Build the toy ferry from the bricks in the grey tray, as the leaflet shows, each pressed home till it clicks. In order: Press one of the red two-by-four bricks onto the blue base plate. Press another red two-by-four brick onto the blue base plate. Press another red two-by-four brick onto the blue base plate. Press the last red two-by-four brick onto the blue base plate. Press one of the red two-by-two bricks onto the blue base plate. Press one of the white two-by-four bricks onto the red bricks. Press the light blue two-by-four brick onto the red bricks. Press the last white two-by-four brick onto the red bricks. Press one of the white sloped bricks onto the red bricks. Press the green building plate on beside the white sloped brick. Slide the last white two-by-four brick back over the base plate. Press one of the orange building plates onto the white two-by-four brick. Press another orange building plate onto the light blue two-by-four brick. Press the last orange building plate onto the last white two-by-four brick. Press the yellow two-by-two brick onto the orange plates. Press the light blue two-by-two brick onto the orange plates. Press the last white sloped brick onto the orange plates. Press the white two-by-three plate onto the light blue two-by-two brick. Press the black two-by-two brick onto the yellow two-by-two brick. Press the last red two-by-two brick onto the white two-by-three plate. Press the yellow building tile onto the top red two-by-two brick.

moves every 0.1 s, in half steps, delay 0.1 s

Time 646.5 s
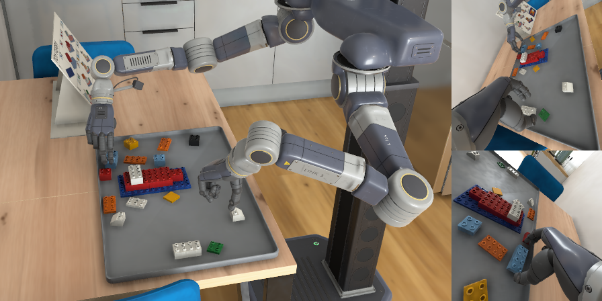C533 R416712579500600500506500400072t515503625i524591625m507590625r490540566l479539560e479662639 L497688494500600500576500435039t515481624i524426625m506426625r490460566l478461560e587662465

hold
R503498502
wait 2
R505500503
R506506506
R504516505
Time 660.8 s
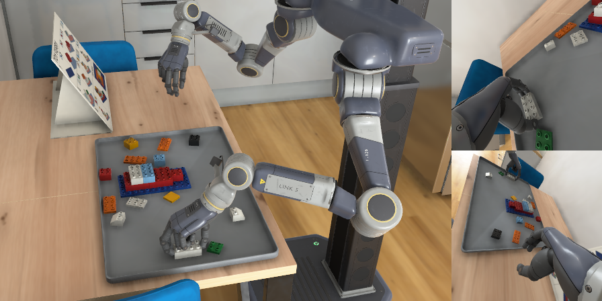C533 R461688634500600500465500406037t515521624i523573626m506572626r490540566l479539560e521685683 L477717487500600500597500523058t515490624i524417625m506417625r490460563l479461557e578679474

Lt502469494i498517498m499516496l500500498
Lt502472495i498514498m499514497r500500497l500500498
Lt502476497i499513499m500512498l500500498
L502496501t501479497i500511499m500510498r500499497l500499498
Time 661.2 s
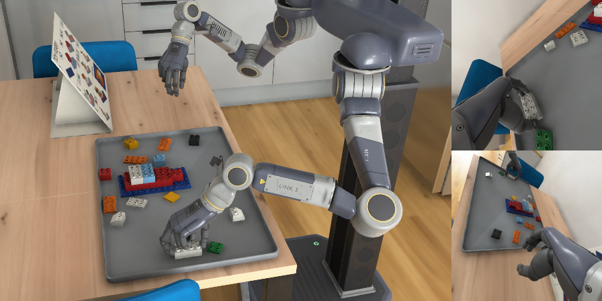C533 R461688634500600500465500406037t515521624i523573626m506572626r490540566l479539560e521685683 L477716487500600500597500523058t515490624i523417625m506417625r490460560l479460554e578678474

L501482503t501480497l500499498e492486490
L499466509500502500500t501481498i499510499m500509498r500499498l500499498
L492460531500510500500t501479498i499511499m500510498r500499498
L486464553500520500500t501477497i499512499m500511498l500499499
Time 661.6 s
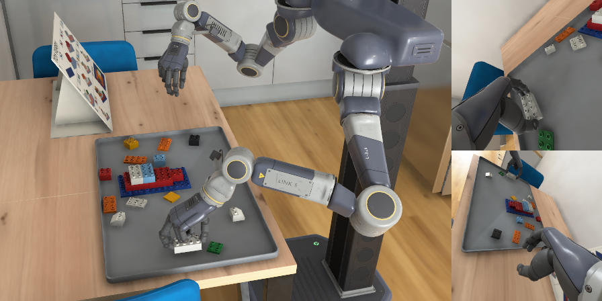C533 R461688634500600500465500406037t515521624i523573626m506572626r490540566l479539560e521685683 L477712488500600500598500522058t515491624i524417625m506417625r490459557l478459552e577676472

L485476559500528500500t501474497i499513499m500512498r500499499
L485488552500532500500t502473496r499498499
L486494551500534500500e472484491
L487494549500536500500
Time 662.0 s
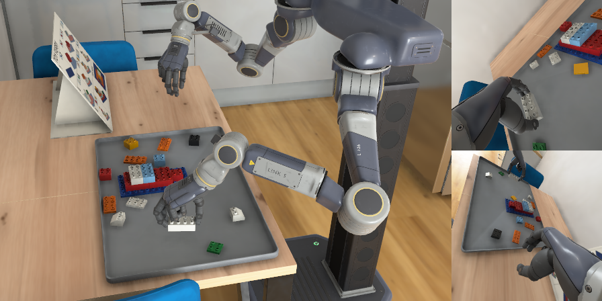C533 R461688634500600500465500406037t515521624i523573626m506572626r490540566l479539560e521685683 L473707501500600500600500500058t515490624i524417625m506417625r490457556l478458551e570673470

L487492549500536500500
L486492551502536501500
L486494551502534501500
L487494549500534500500
